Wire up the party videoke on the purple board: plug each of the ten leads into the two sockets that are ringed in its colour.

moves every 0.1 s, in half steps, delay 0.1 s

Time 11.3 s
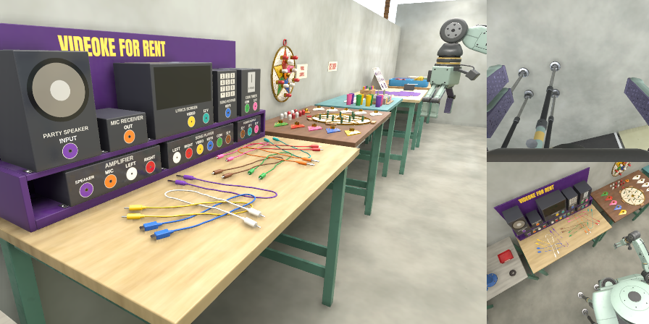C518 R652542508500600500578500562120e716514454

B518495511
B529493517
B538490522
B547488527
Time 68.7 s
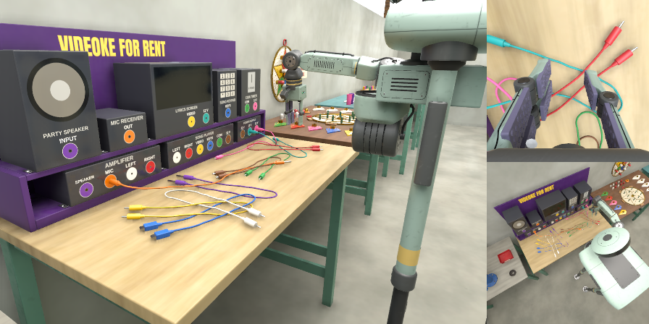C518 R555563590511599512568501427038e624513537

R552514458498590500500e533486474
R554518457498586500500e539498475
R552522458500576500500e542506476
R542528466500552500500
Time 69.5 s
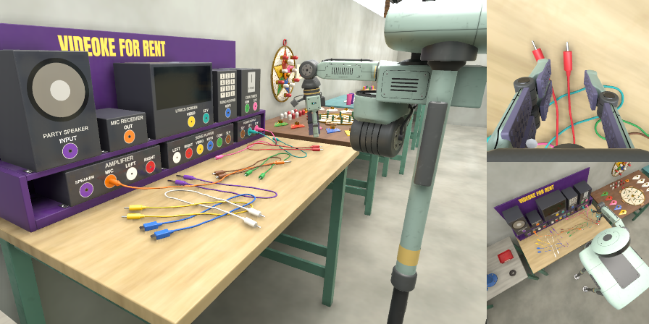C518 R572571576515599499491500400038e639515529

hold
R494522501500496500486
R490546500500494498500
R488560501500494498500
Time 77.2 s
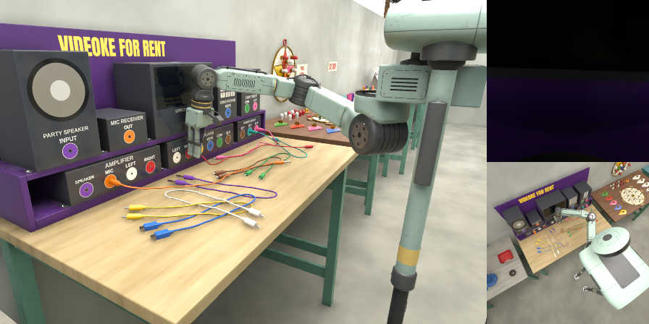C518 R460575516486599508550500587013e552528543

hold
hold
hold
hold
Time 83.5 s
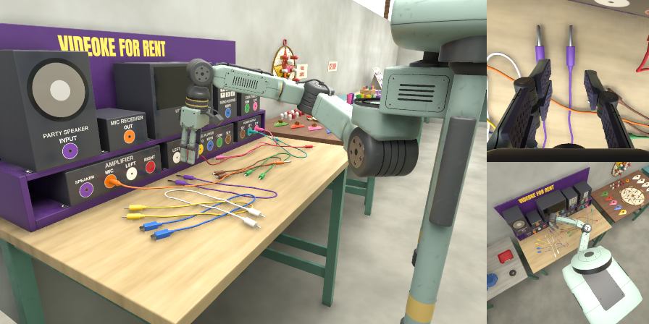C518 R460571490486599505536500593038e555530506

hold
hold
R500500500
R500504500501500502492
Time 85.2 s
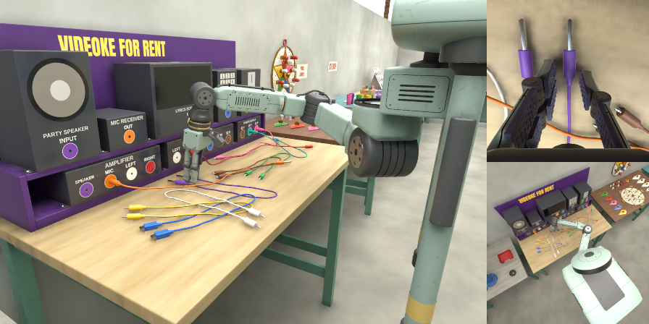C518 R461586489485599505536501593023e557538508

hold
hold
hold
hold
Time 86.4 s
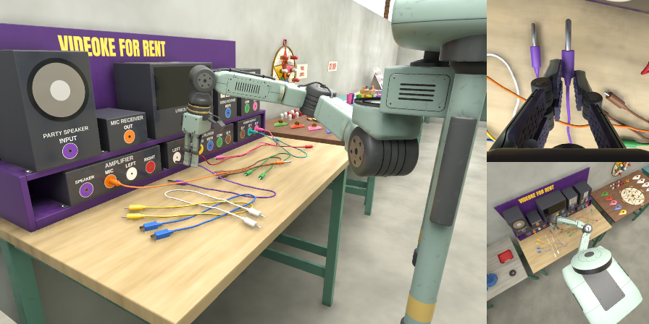C518 R461574490485599505536501593013e557532507

hold
R490486478
R478472454500502500500
R470468437e452470482
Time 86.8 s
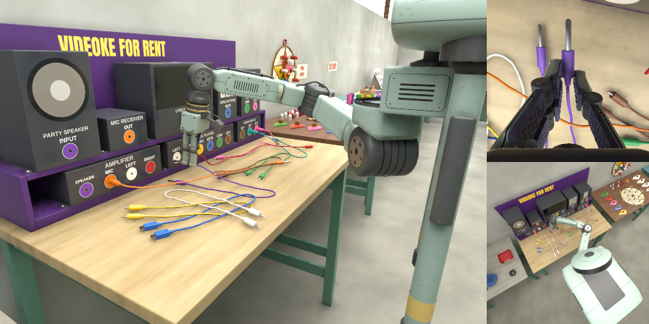C518 R459572485485599505536500593013e553530506

R467472434500504500500
R467476434500506500500
R467480431500506500500
R467484431500506500500e447478473
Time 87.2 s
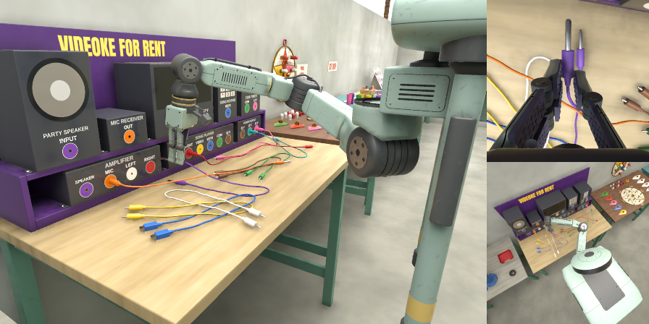C518 R453567472485599506539500592013e545526503

R465488431498506501500
R465490431498506501500
R465494431500506500500
R463498429500508500500e444486463
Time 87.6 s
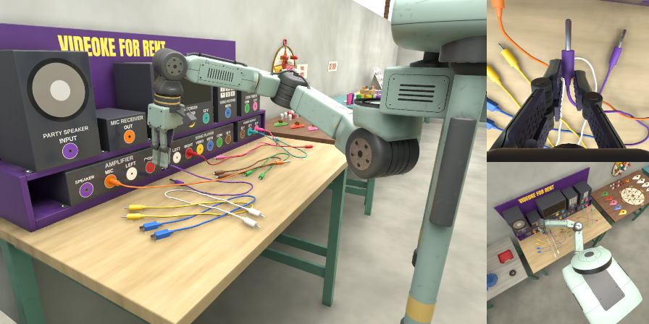C518 R445564458486599507543500590013e533523497

R465500431500508500500e444486460
R463502432498506501500e447492460
R462508431498506501500e446498459
R461514433500506500500e446502456
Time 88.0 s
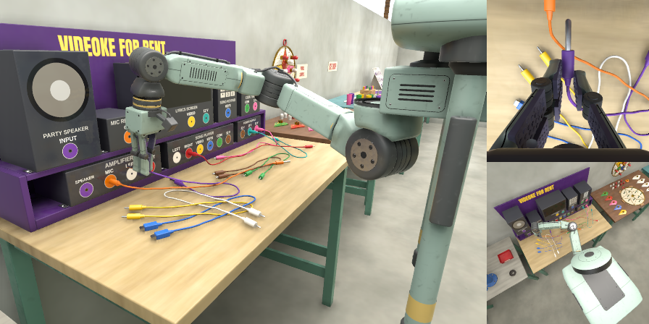C518 R436565441486599507549500587013e518520486

R461516436501506502500e448504455
R457522440500506503500e451508455
R454530447e453512455
R457536466500502500500
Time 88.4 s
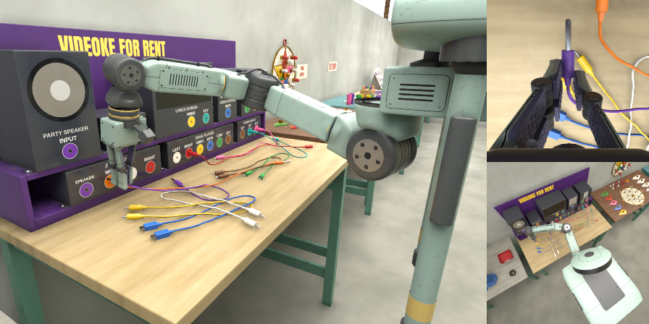C518 R427570428487599508552500585013e508522476

R462536485
R477522498
hold
R498498501
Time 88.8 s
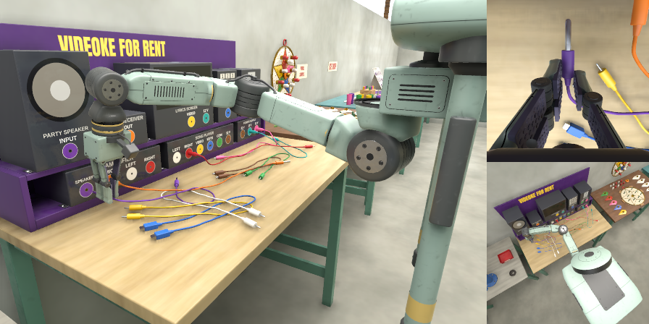C518 R422575426487599508552500585013e504525473

hold
hold
R493500503499500498500
R483498508
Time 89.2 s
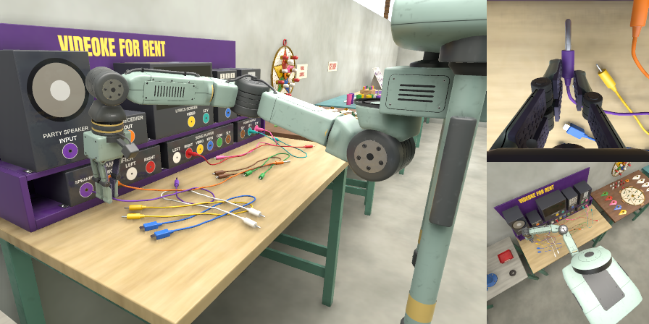C518 R421574427487599508552500585013e503525472

R480500511
R483500511
R486500509
R488498507
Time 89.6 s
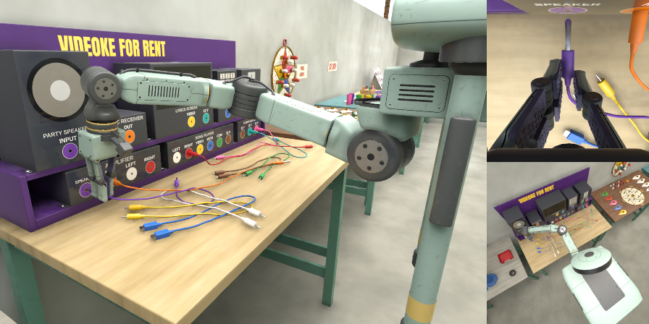C518 R418574429487599508553500585013e502526471

R489500506
R491500505
R493500503
R495500504
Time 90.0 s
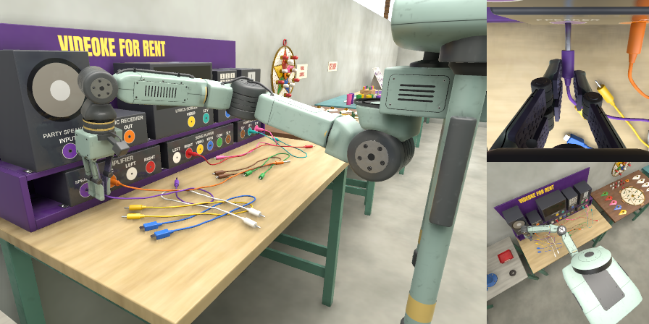C518 R416574430487599508552500585013e501526470

hold
hold
hold
R489500506
R477500513501500502500
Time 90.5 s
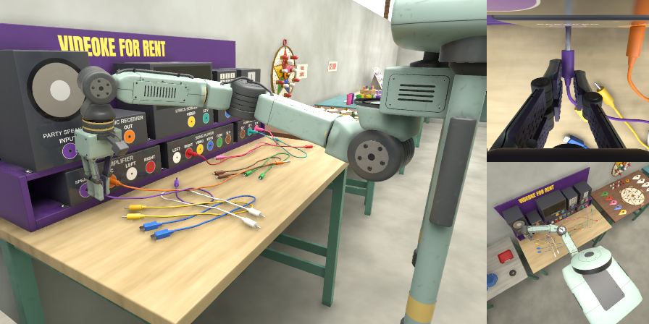C518 R415574430487599508552500585013e501527469

R471500518e491498486
R468500521502500506500e494494489
R470498520
R473498517503502507500
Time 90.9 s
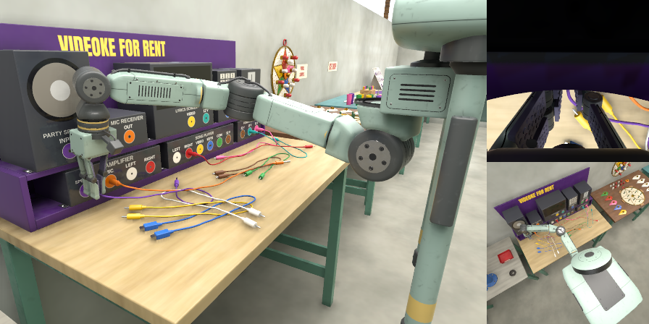C518 R411575433487599508552500586013e499527467

hold
R483498511
hold
hold
R494498505501502504500
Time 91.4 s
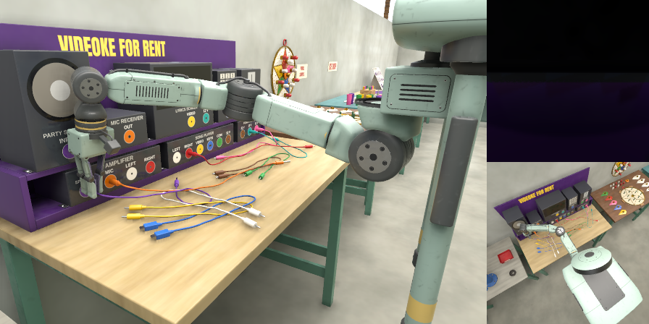C518 R410575433487599508552500585013e499527466

R501498502500502503500
R503498500
hold
hold
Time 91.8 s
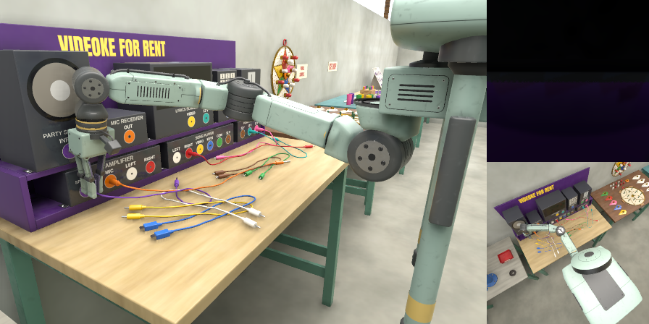C518 R410575433486599508552501585013e499527467

R501496502500500500525
hold
R502498499
hold
hold
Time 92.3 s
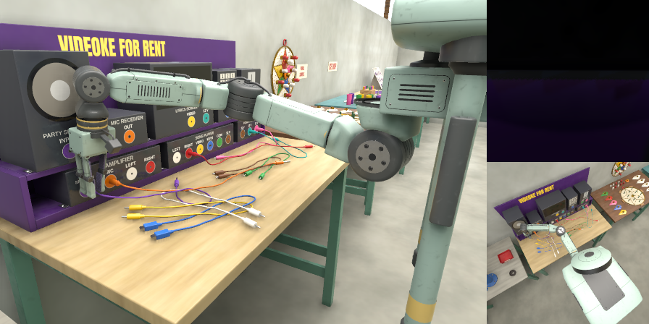C518 R410574433486599508552501585025e499527467

R500500500
R511484501
R530456502500502500500
R550440524500514500500
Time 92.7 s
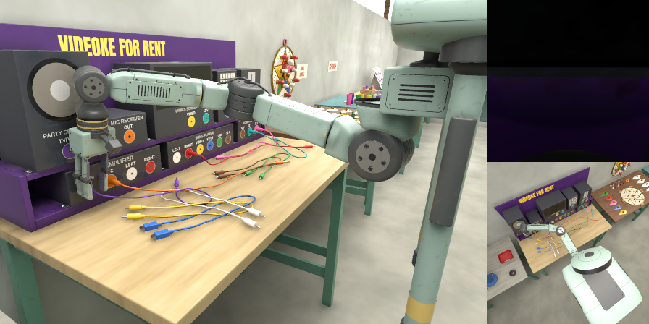C518 R412572433486599508552501585038e501525469

R567444557500532500500e552462551
R576462585499548498500e566464562
R578482593499556498500e573474564
R578498596500560497500e573486562
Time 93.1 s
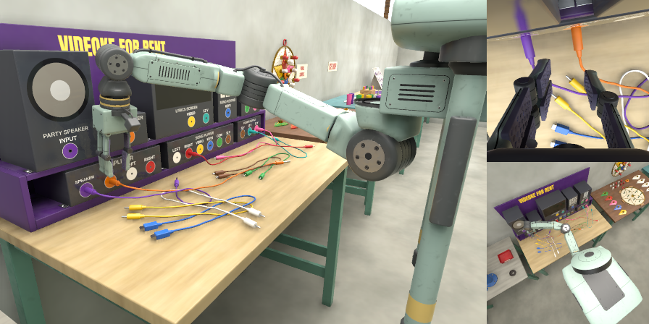C518 R424562443487599511569501573038e510519478

R577510598500560497500e571494556
R574518597499558498500e571500553
R570526595499554498500e570506549
R557534583499542498500e560510539
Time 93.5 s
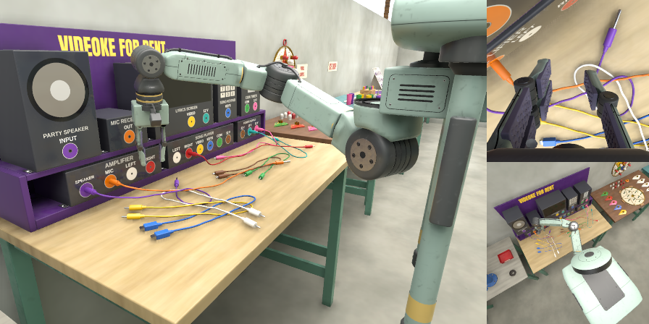C518 R442564466494599515595501532038e530517493

R541540560500524497500
R522532534502510499500
R510516512
hold
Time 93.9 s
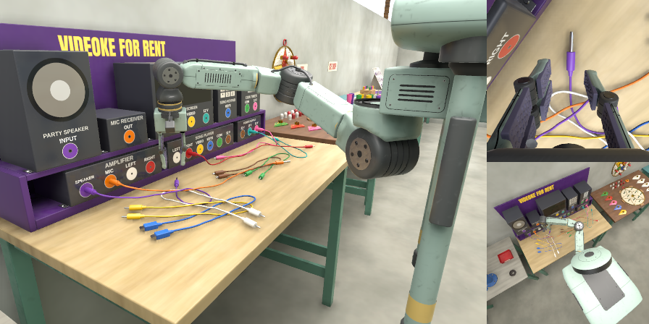C518 R450571478497599515599501517038e537520498

hold
hold
R502522493500500500492
R503546487
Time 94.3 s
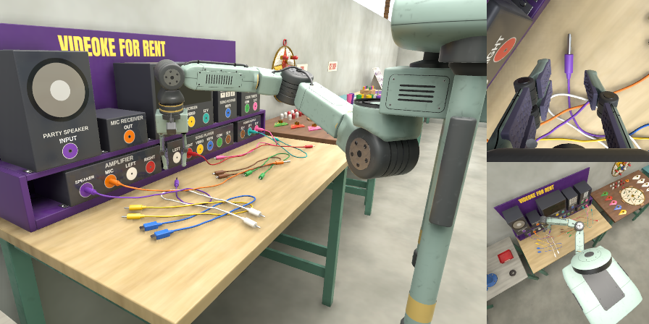C518 R450573477497599516599500517037e537521498

R501560486
R503558487e497522505
R502548493e498516504
R500532497
